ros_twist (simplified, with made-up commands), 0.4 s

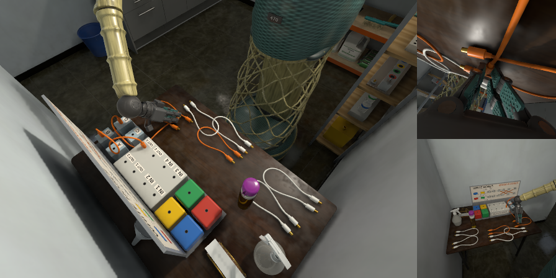R 632 -180 33, -63 20 -75, -10 -98 -17, 15. Base. Camera 951 336 801, -36 -35 -86, -65 76 -4

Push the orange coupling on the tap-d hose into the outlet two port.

twist: {linear: {x: 0.006, y: 0.001, z: 0.053}, angular: {x: -0.01, y: -0.07, z: 0.00}}
gripper: {position: 0.000}
cmd_vel: {linear: {x: 0.000, y: 0.000}, angular: {z: 0.000}}
